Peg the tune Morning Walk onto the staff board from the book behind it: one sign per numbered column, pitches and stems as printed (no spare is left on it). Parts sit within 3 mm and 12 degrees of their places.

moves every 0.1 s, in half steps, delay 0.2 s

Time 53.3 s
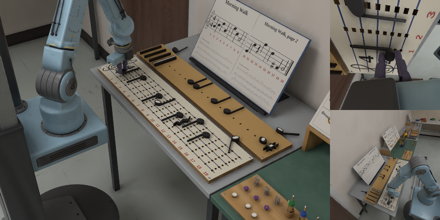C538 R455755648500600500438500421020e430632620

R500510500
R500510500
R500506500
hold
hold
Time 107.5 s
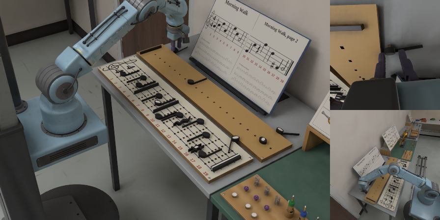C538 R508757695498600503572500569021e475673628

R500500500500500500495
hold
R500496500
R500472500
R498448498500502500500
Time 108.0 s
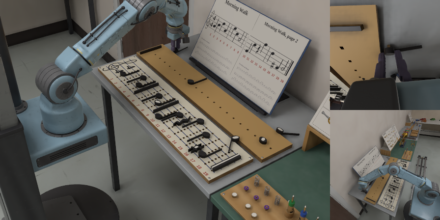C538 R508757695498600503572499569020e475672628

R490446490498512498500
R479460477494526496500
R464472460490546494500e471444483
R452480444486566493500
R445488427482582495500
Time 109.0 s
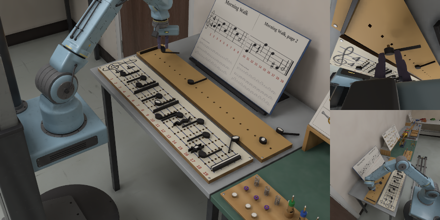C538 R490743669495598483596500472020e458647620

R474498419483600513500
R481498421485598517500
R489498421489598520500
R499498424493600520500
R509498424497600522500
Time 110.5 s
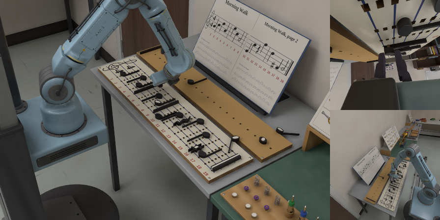C538 R495751618467580551416500446020e472641584

hold
hold
R498502500500496500500
R498504500500492500500
R500506500
R500508500
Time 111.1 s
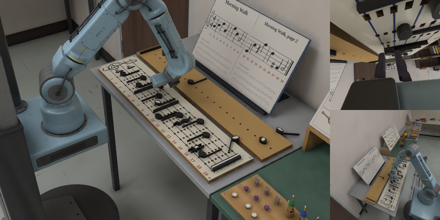C538 R496752618466580550417500444020e472641584

R500510500
R500510500
R500510500
R500510500
R500506500
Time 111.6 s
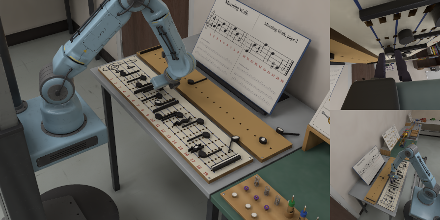C538 R496754618466580550418500443020e474643585

hold
hold
R500500500498500500510
R500500500500500500506
hold
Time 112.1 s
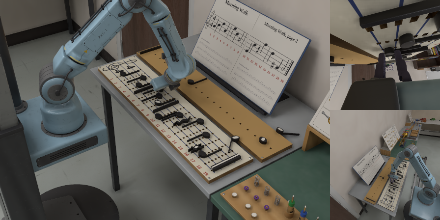C538 R496755618466580549418500443020e474643585

R500500500500500500500
R500496500
R502480500
R504462502498498500500
R512462507494496496500
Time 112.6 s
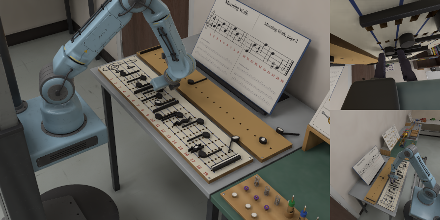C538 R496754618466580549418500443026e473642585

R525472513488492489500
R543484520479488483500
R561492529469482477500
R576500537463478468500
R588502542460476462500
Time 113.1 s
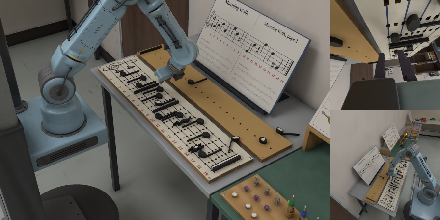C538 R505747622472590533423500436026e467639593

R582508540464478462500
R569518533471480469500
R549524522481486477500
R531526513489492483500
R516516505494496492500
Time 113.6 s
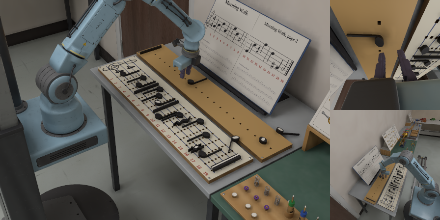C538 R524749631496600503437500423026e466647612

hold
hold
R500500500500500498500
hold
hold
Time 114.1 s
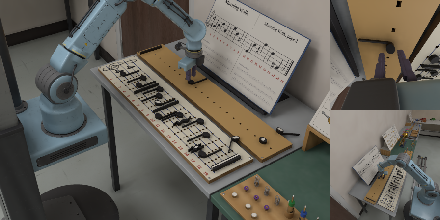C538 R526751632500600500438500421026e466648614

R500514500
R500526500
R498530500
R498524498
R498514496
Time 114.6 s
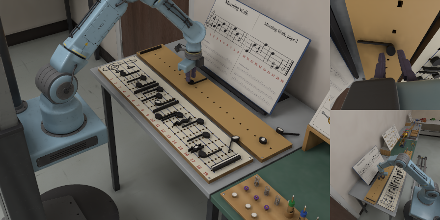C538 R526756632501600500438501421026e467651615

R498506496500500500491
hold
hold
R500500500500500500494
hold
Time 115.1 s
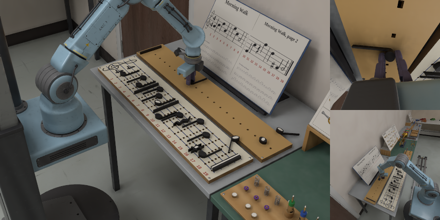C538 R526758631501600500438500421020e468651615

hold
R500496500
R500478500
R498460500500498500500
R492458502500488500500
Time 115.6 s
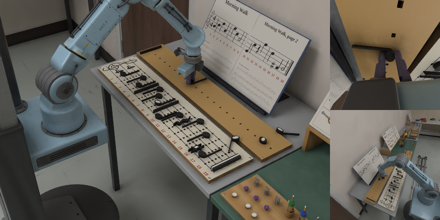C538 R525755631501600500438501421020e467650615

R482466503500472500500
R466476504500450500500
R450484506500430500500
R438490507500412502500
R432494509500402502500
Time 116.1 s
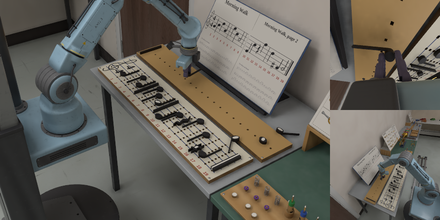C538 R518748632501600500470501405020e462642610

R430496509500396500500
R428496509500396500500
R428498509500396500500
R430498509500396500500
R430498509500396502500
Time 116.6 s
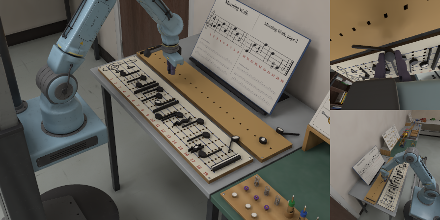C538 R499747635500600500561500421020e456635602

R428498509500396502500
R428500509500398500500
R430502509500398500500
R430510507500398500500
R430518507500398500500
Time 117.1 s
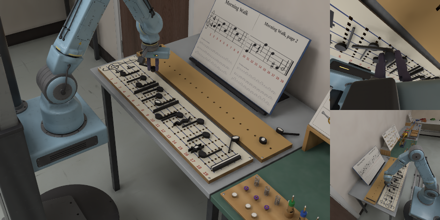C538 R480747637500600499600500506020e451630598

R438520507502410500500
R448522508502424500500
R464522504500446500500
R478522503500468500500
R490514500500486500500
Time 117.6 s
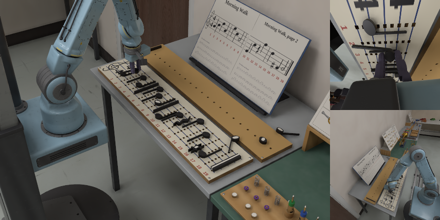C538 R464753639501600500565499576020e451631600

R496506500
R500500500500500500500
hold
hold
hold
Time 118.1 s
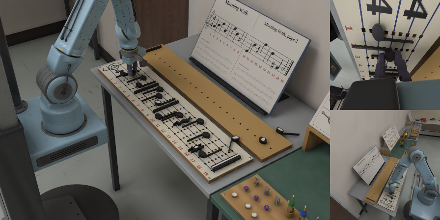C538 R463754639501600500562499579020e452632601

R502502502500500502500
R502506504
R502508502
R502510500
R500510500
R500510502
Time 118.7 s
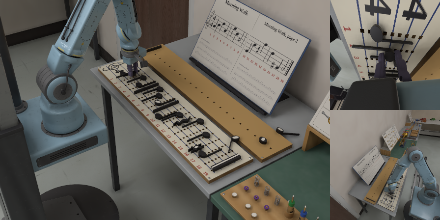C538 R464755639500600500562500579020e453633602

R500512500
R500510500
R500506500
hold
hold
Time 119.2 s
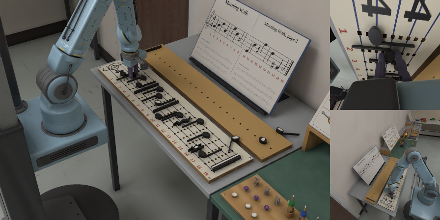C538 R464758640500600500562500579020e454634604

hold
R500500500500500500510
R500500500500500500505
hold
R500500500
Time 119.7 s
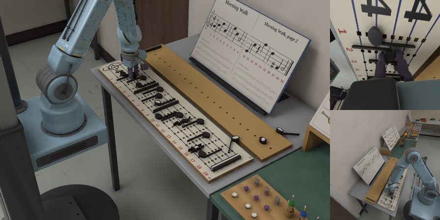C538 R464758640500600500562500579030e454634604

hold
hold
R500488500
R498468498
R502456506500494500500
R509460522500484500500
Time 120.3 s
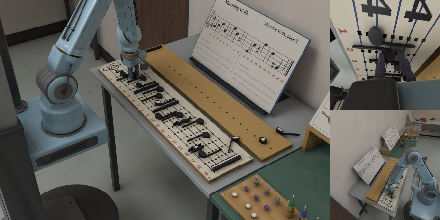C538 R464756640500600500562500579025e453633601

R518470547500470500489
R525480573500452500500
R536488598500438502500
R541494614500426502500
R545496622500420500500
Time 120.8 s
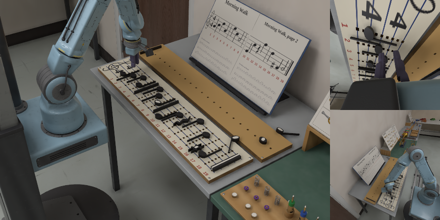C538 R469747655500600500531500595014e458636602

R545500624502418500500
R541508618502422500500
R536516602500434498500
R527520577500450498500
R520524553502464500500
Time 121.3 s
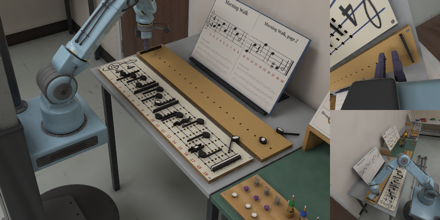C538 R480748686500600500461500592014e470655618

R511520529502480500500
R503510512
hold
hold
hold
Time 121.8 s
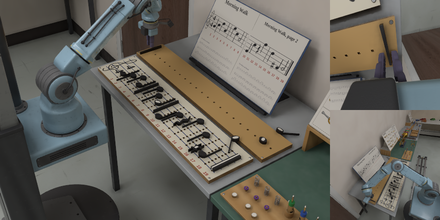C538 R483752694500600500446500584014e472662623

R502512498
R502522498
R502526500
R500522502
R498516504
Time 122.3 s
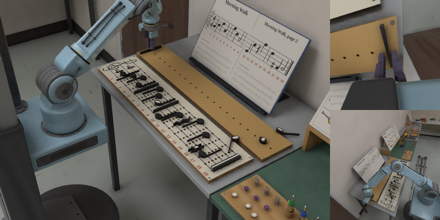C538 R483756694500600500446500584014e473664624

R498508504500502498492
hold
R500500500500500500500
hold
R500496500
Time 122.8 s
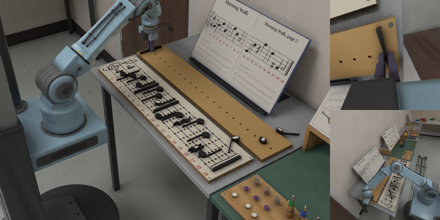C538 R483758694501600500447500585006e473665625

R500478500500500500497
R500458496500502500500
R503454488500514500500
R507462476500530500500
R512474456500552500500
R519482439500574500500
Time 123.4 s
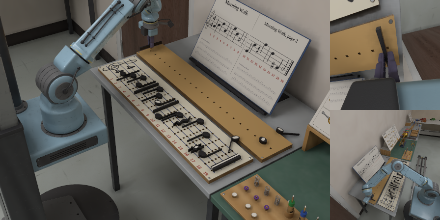C538 R483750693501600500453500588006e471659621

R521490425498594500500
R524494415498606500500
R524494413500610500500
R526496411500612500500
R524498411498610500500
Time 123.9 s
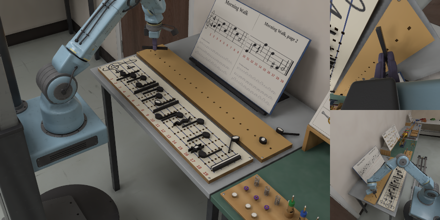C538 R489746671501600500541500591006e467647610

R524498411498610500500
R524498411498612500500
R526500411498612500500
R526500411498610500500
R524500413498610500500
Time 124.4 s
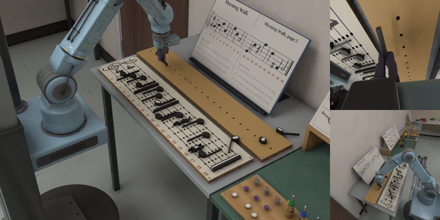C538 R495746650500600499598500520006e461638601

R524500413498612500500
R524500413500608500500
R524500411500610500500
R526498411498612500500
R526500413498610500500
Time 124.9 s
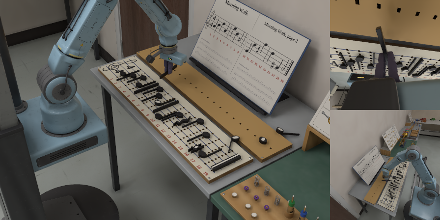C538 R502746625499600500567501425006e458633595

R526500411498610500500
R524500411498610500500e505498482
R524500413498610500500
R526500409498612500500
R526500413500610500500
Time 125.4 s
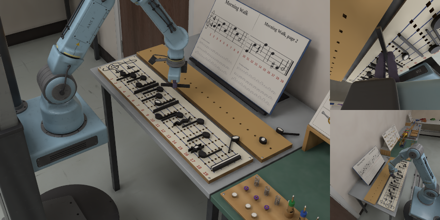C538 R510746599499600500459500409006e458632591

R526500413500610500500
R526500411498610500500
R524500411498608500500
R524502411498610500500
R526512411500610500500
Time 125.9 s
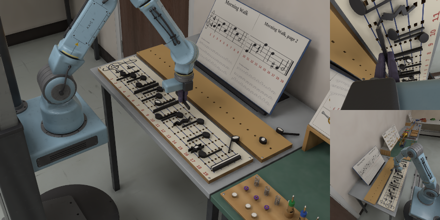C538 R516746575500600500401500489006e463635590

R524520415500608498500
R522524421498598498500
R517522435498580500500
R514524453500556500500
R507522470500536500500
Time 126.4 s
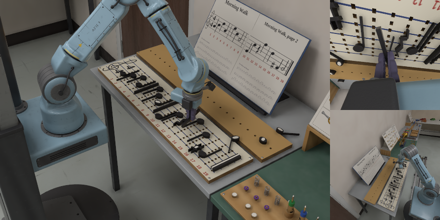C538 R522750555501600500428501569006e474645590

R503514488500516500500
hold
R500500500
hold
R500500500500500500500
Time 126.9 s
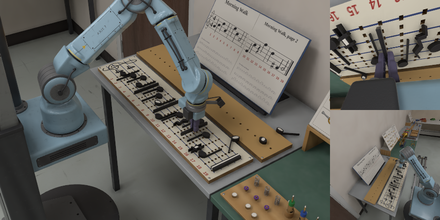C538 R524753550500600500445500584006e478648589

R500502500
R498504502
R498508502
R500510502
R500512500
R500512498
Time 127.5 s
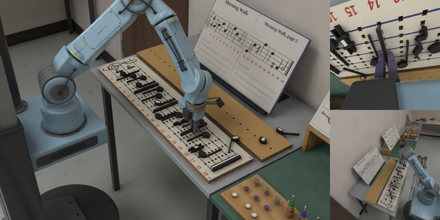C538 R523755550500600500446500584006e478649589

R500512498
R500512500
hold
hold
hold
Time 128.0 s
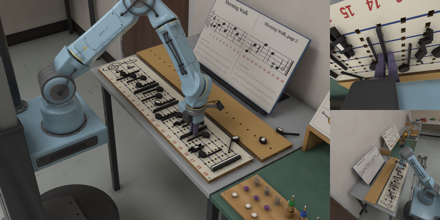C538 R523758550500600500446500584006e480650589

R500500500500500502506
hold
R500502500500500500500
hold
R500494500
R502474500
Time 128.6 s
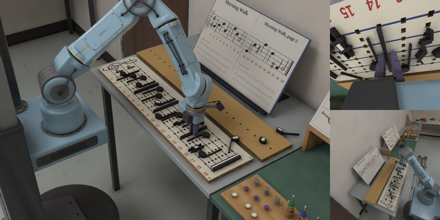C538 R523758550500600500446500584012e480651589

R506458498500502500500
R516458493500506500500
R535468488500514500515
R559478481500524500500
R577488473500532500500
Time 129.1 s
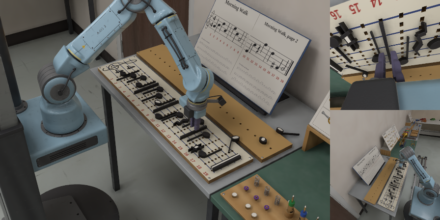C538 R527749548500600500450500587013e478648590

R594494468500538500500
R600498466500542500500
R594506468500538498500
R573514475500530498500
R551522482500520498500
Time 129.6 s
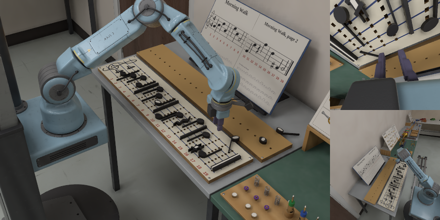C538 R549747541500600500479500598027e491665585

R533522489500514498500
R514512495
hold
hold
hold
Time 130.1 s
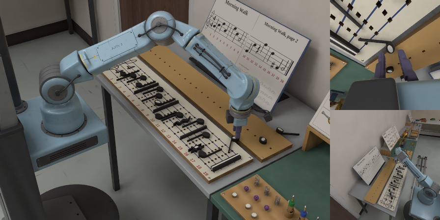C538 R559751538501600500493500600027e496673582

R498514502
R498526502
R498530502
R500524500
R500514502
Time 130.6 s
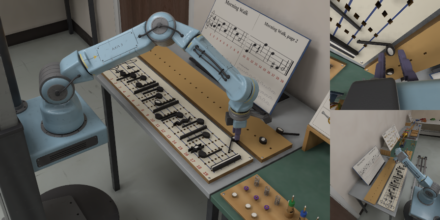C538 R559756538501600501493500600027e497675582

R500506504500500500490
hold
hold
hold
R500500500500500500494
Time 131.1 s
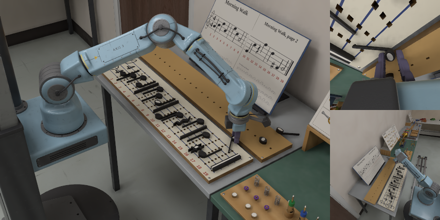C538 R559757539501600501493499600020e497675583

hold
R500498500
R500480500
R500460498500498500500
R496460496500486500500
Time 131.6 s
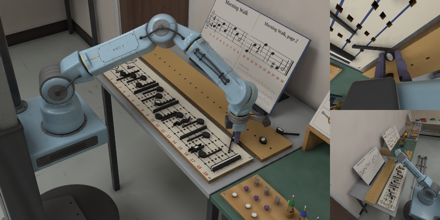C538 R559756539501600501493499600020e497675583

R490472492500472500500
R485482485500450500500
R479488479500428502500
R473492473500412502500
R469494471500400500500
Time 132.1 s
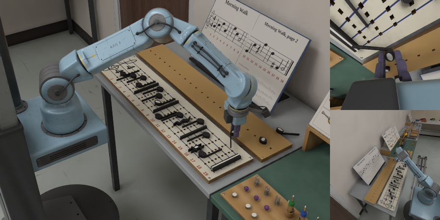C538 R556749536501600501465500594020e493667578

R467496469500394500500
R467498471500394502500
R467500471500394502500
R467500469500392500500
R469502469500394500500
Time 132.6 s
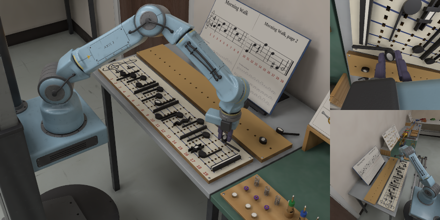C538 R548748528500600500403500525020e487656565

R469506471500396500500
R473512473500408500500
R477516477500424500500
R483522485500444500500
R490522492500466500500
